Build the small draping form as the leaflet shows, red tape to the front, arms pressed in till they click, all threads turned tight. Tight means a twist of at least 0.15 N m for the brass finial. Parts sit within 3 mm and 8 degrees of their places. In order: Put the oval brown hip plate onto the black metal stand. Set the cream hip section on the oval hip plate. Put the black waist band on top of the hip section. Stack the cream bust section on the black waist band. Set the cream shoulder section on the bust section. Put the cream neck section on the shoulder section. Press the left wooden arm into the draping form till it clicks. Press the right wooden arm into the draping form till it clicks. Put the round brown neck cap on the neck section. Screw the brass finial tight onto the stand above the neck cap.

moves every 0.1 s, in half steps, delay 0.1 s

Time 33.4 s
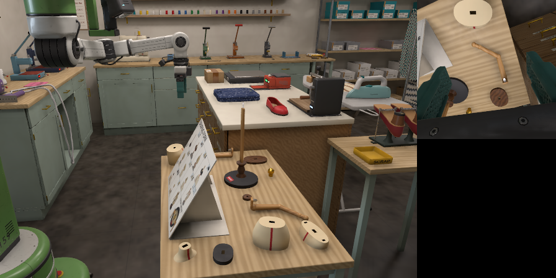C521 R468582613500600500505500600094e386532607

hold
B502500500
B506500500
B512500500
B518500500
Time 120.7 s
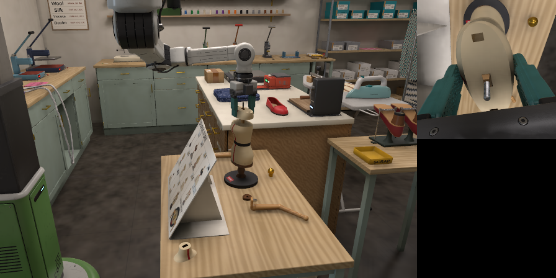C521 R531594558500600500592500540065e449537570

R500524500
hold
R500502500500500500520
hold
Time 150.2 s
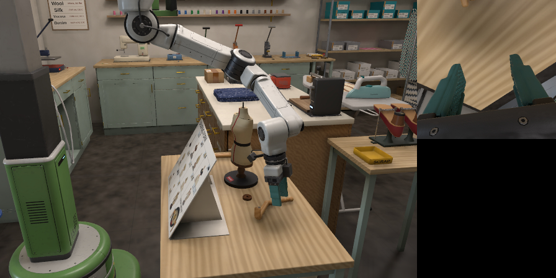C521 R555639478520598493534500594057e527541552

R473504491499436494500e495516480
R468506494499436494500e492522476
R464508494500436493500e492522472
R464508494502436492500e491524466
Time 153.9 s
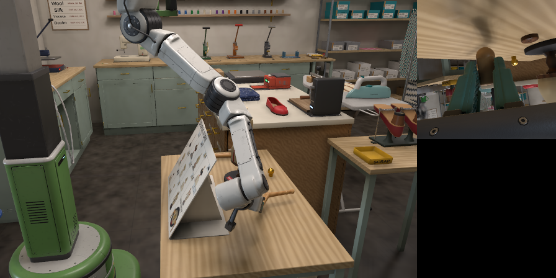C521 R538641484542558570414500551021e512556509

R500396500e546450533
R498398501e542444526
R501398502e541424510
R500398500e540408496
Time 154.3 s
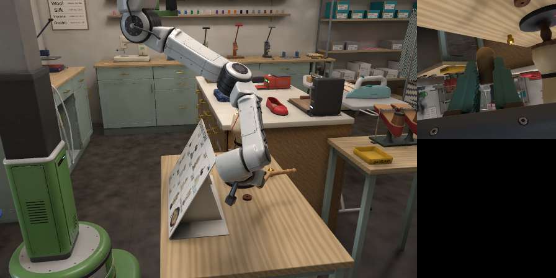C521 R538619484542558570414500552021e521543515

R500400500e535402492
R500410500e526412493
R499424498e518422496
R499442498e511444495
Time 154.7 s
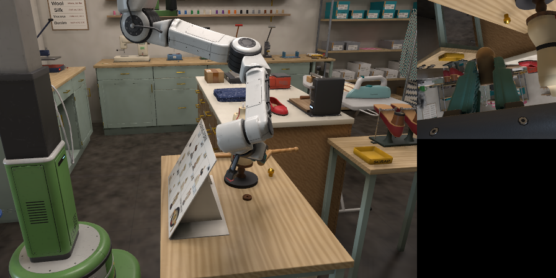C521 R538600485542558570414500551021e527524514

R500460500e507462500
R500480500
hold
hold
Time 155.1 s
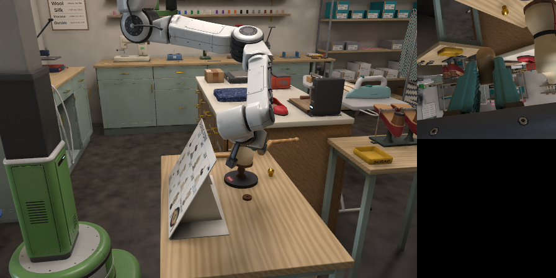C521 R538595485542557570414500551021e528520513

hold
B500501500
B500509500
R500498500 B500523500
B501535500
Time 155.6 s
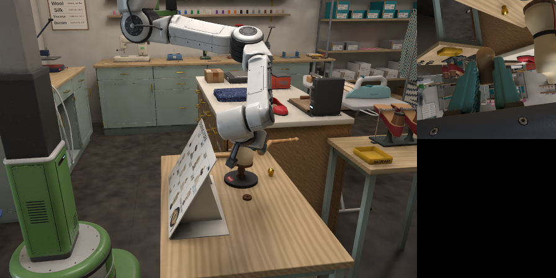C521 R537595489542557571414500551021e528520518

B501539499
B501535499
B500524500
hold
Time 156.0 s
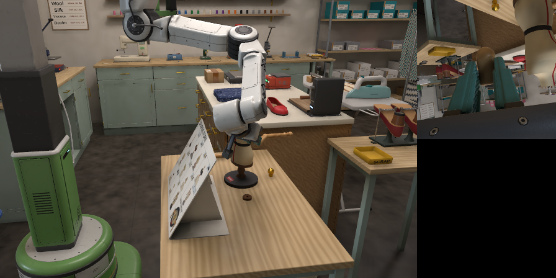C521 R536595503542558570414500551021e526520532

hold
hold
hold
hold
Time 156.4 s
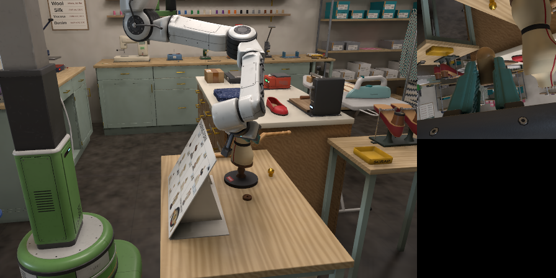C521 R535595504542557570414500551021e526520532

hold
R492500510493512504500e509480518
R483504522485526510500e518460541
R473504536480536517500e523452563
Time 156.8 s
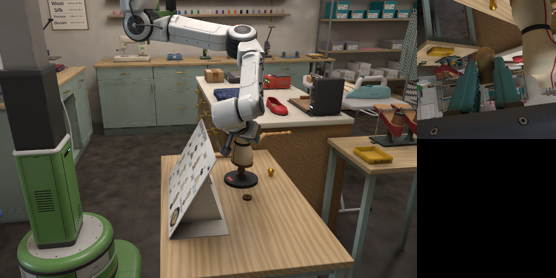C521 R534595506546563563419500559021e528515536

R466506540476544522500e522458585
R461506543476548526500e521466605
R458506545477550528500e514476616
R456506544481550531500
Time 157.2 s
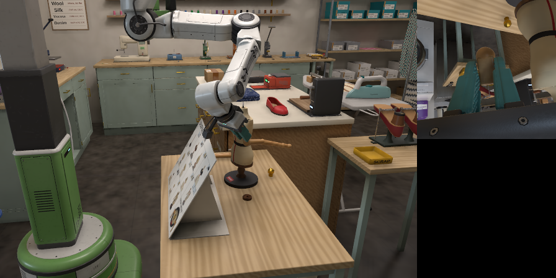C521 R526597515550580533444500583021e532508558

R455504545485550533500
R453504546488550533500
R454504547489550535500e480462611
R452504548493548538500e475454603
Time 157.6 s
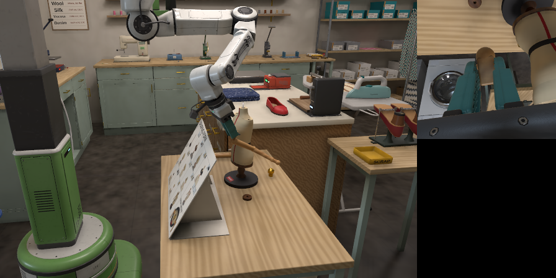C521 R517598523538592510475500597021e530501582

R454502550497548537500e471452589
R459498551499550536500e467450575
R465496553503550536500
R473490555506550536500
